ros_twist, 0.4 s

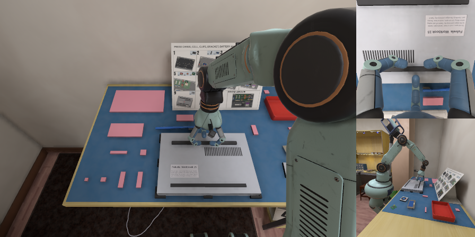R 381 110 80, -29 1 -96, 49 86 -14, 37, tips 0 -26 133, 23 13 132, -23 13 132. Base. Head 0 52. Camera 50 210 648, 62 0 -79, 0 -100 0

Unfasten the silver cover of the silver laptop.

twist: {linear: {x: 0.000, y: -0.001, z: -0.033}, angular: {x: 0.00, y: 0.00, z: 0.00}}
gripper: {position: 0.037}
thumb: {thumb_x: 0.000, thumb_y: 0.000, thumb_z: 0.000}
index: {index_x: 0.000, index_y: 0.000, index_z: 0.000}
middle: {middle_x: 0.000, middle_y: 0.000, middle_z: 0.000}
cmd_vel: {linear: {x: 0.000, y: 0.000}, angular: {z: 0.000}}
head: {pan: 0.00, tilt: 0.00}
